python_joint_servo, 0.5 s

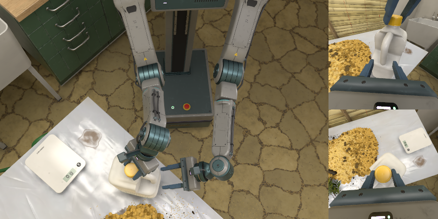R joints 43 -12 83 -37 -109 48, 722 -233 281, 25 -41 -87, -85 -52 0, 46. L joints 47 -15 45 54 -79 -82, 741 -122 191, 4 -90 -42, -100 -5 0, 54. Torso joints 798. Camera 910 -131 1267, -37 2 -93, 5 100 0
right.servo_j([0.757, -0.201, 1.449, -0.644, -1.897, 0.829])
right.gripper.move(0.046)
left.servo_j([0.813, -0.257, 0.783, 0.940, -1.382, -1.438])
left.gripper.move(0.054)
torso.move(0.798)

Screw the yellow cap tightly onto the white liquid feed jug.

right.servo_j([0.735, 0.013, 1.628, -0.499, -2.002, 0.785])
right.gripper.move(0.037)
left.servo_j([0.759, -0.102, 0.988, 1.050, -1.555, -1.371])
